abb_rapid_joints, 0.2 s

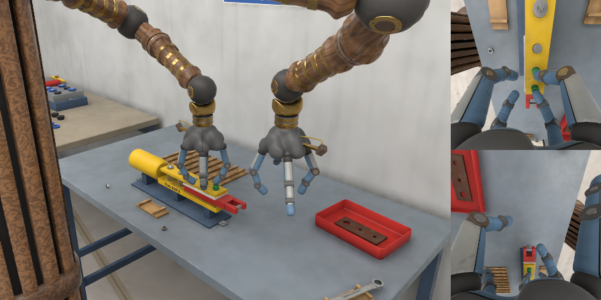R joints 63 85 -129 121 63 -60 -68, 488 -316 201, 0 0 -100, -71 70 0, 79, tips 0 -50 179, 144 0 160, 0 49 179, -144 0 160. L joints 19 69 -120 108 58 -71 -34, 448 -47 150, 0 0 -100, 70 71 0, 51, tips 0 35 179, 35 0 178, 0 -35 179, -35 0 179. Torso joints 633. Base. Camera -339 -927 735, 65 65 -38, 71 -71 0
T_ROB_R: MoveAbsJ [63.1,85.0,-128.8,120.8,62.6,-60.3,-68.4], vmax, fine, tool0;
T_ROB_R: g_MoveTo 79.4;
T_ROB_R: Set_thumb [0.0,-49.7,178.8];
T_ROB_R: Set_index [143.7,0.2,159.6];
T_ROB_R: Set_middle [0.0,49.3,178.6];
T_ROB_R: Set_ring [-143.7,0.3,159.7];
T_ROB_L: MoveAbsJ [18.6,68.6,-119.8,108.3,58.4,-71.2,-33.8], vmax, fine, tool0;
T_ROB_L: g_MoveTo 51.0;
T_ROB_L: Set_thumb [0.0,35.2,178.5];
T_ROB_L: Set_index [35.0,-0.5,178.2];
T_ROB_L: Set_middle [0.1,-35.4,178.8];
T_ROB_L: Set_ring [-35.0,0.0,179.0];
Set_torso [632.7];
Set_base [0.0,0.0,0.0];

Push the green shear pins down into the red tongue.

T_ROB_R: g_MoveTo 79.7;
T_ROB_R: Set_thumb [0.0,-49.6,178.8];
T_ROB_R: Set_index [147.0,0.2,156.5];
T_ROB_R: Set_middle [0.0,50.2,179.1];
T_ROB_R: Set_ring [-146.3,0.3,157.2];
T_ROB_L: MoveAbsJ [18.6,68.3,-120.1,108.0,58.0,-70.9,-33.9], vmax, fine, tool0;
T_ROB_L: g_MoveTo 51.3;
T_ROB_L: Set_thumb [0.0,35.4,178.6];
T_ROB_L: Set_index [35.4,-0.5,178.3];
T_ROB_L: Set_middle [0.1,-35.7,178.9];
T_ROB_L: Set_ring [-35.4,-0.1,179.2];
Set_base [0.1,0.0,0.0];
